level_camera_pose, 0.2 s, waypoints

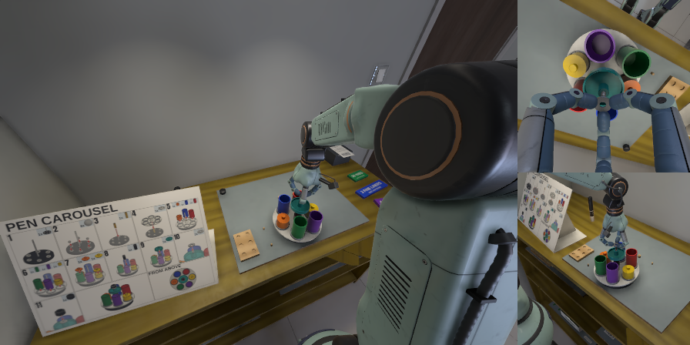R 160 469 442, 0 100 0, -96 0 -27, 18, tips 0 -18 132, 14 8 132, -14 8 133. Base. Camera 649, 0 62 78, 100 0 0
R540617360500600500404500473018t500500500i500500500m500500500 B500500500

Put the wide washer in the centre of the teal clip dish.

R540619360500600500404500473003t500507496i490494493m510494493
